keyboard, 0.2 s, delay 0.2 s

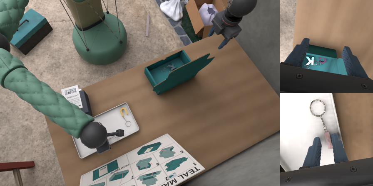R -139 824 66, 0 100 0, 40 0 -91, 22. L 360 672 493, 0 100 0, 47 0 -88, 66. Base. Camera 849, 2 94 33, 100 -2 0

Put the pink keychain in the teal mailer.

R> f1
